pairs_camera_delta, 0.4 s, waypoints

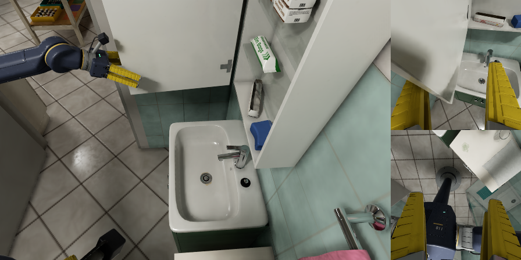R -164 271 333, -1 61 80, 66 60 -45, 110. L -218 -218 815, 79 3 61, 40 73 -55, 110. Camera 1851, 0 -61 -79

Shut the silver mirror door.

R: position x=+0 y=+0 z=+0 | L: position x=+21 y=+80 z=-59 rotation rx=-0.3 ry=+0.0 rz=-0.1 grip=+1
